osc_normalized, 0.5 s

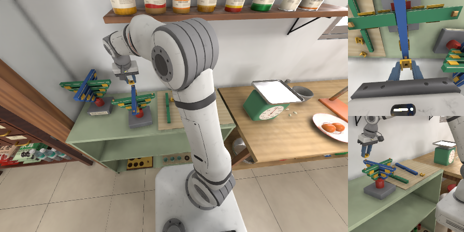R 584 321 222, 34 5 -94, -13 99 1, 29. Base. Camera -1 142 610, 62 -7 -78, -11 -99 0

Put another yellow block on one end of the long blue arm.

[0.001, 0.000, -0.078, 0.000, 0.000, 0.000, 1.00, 0.000, 0.000, 0.000]
